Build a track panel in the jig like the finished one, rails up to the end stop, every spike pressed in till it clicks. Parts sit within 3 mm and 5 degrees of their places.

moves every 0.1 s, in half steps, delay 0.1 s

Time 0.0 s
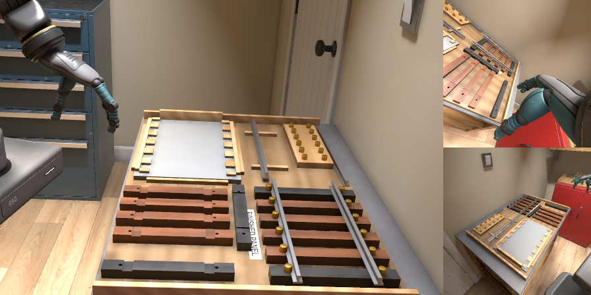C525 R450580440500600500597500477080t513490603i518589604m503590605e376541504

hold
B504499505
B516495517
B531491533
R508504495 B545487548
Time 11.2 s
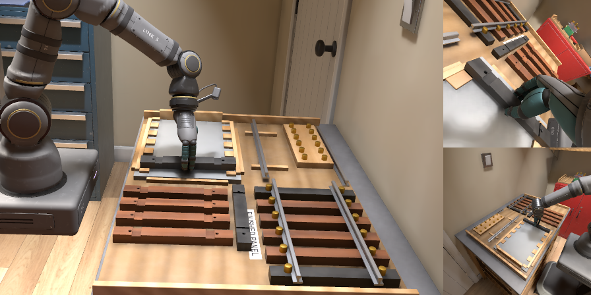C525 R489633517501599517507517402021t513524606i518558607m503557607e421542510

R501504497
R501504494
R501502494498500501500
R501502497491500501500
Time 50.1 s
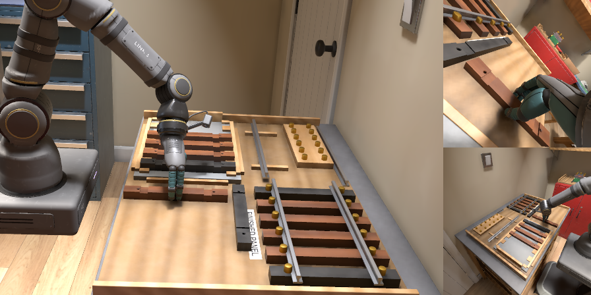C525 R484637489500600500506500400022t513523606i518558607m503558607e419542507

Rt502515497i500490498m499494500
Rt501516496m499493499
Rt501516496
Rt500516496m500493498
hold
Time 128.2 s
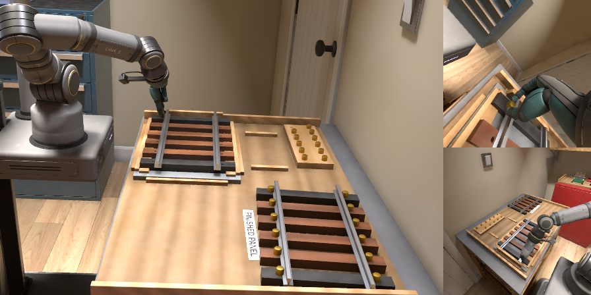C525 R466627586516599499507500600012t513522605i514556606m505537554e399562514

R581468494500522500500m500500505
R615480492500530500500i499500500m500500504e563464541
R631490491500536500500e575462548
R637494490500538500500
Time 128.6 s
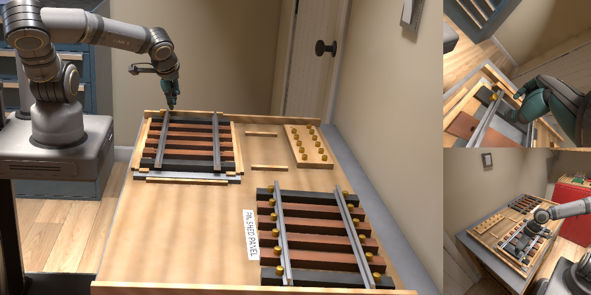C525 R481622585515599497521500598016t512519605i513559605m505536561e407558519

R640498490499538498500
R640498490499538498500
R640500490501538497500
R640498490501538497500
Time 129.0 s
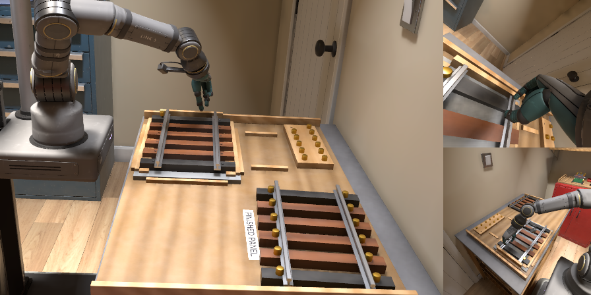C525 R500622583513599494538500592016t512519605i513559605m505536562e421555527

R642500489499538498500
R642500489499538498500
R640500490499538498500
R639502489499540498500
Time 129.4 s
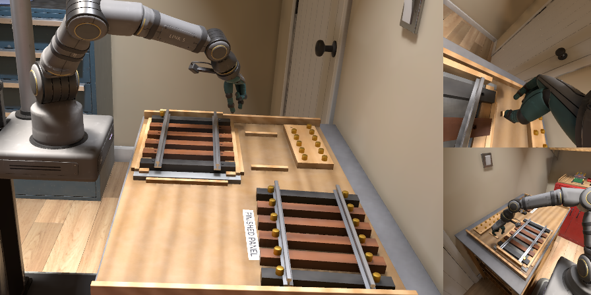C525 R523622582512599492557500582016t512519605i513559605m505536562e436558535

R637504490498538497500
R636512491498538497500
R630522492499536498500
R609536493499530498500
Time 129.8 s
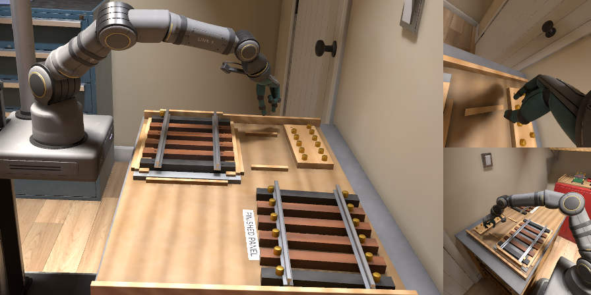C525 R547623580510599489574500567016t512519605i513559605m505536562e450567545

R581546494499522498500
R549546495499514498500
R524540497
R511526498
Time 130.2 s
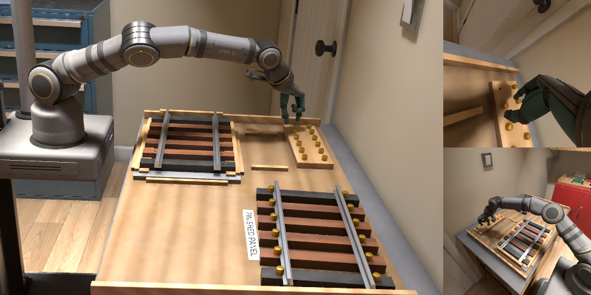C525 R558629579509599488580500559016t512519605i513559605m505536562e458577551

hold
hold
hold
hold
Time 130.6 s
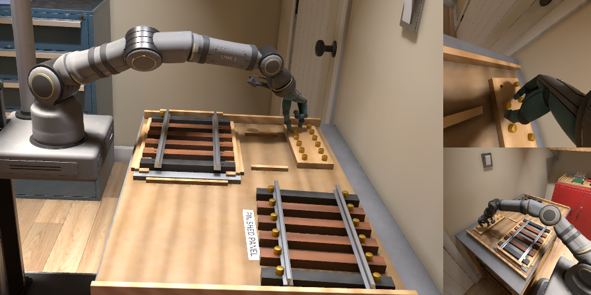C525 R558632579509599487581500559016t512519605i513559605m505536562e458578551

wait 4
R497498499
hold
hold
hold
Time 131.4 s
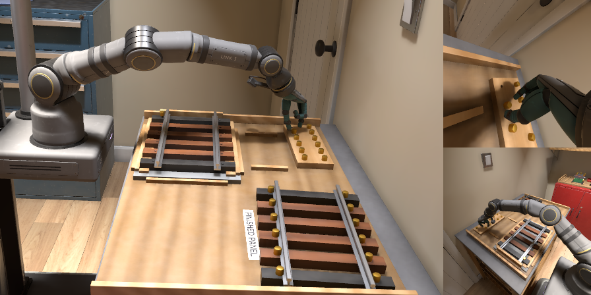C525 R558632579509599487581500559016t512519605i513559605m505536562e458577551

hold
R499510498t500505500i500495500
R500520500
R499520498t500505500i500494500
Rt500505500i500494500
Rt500504500i500494500
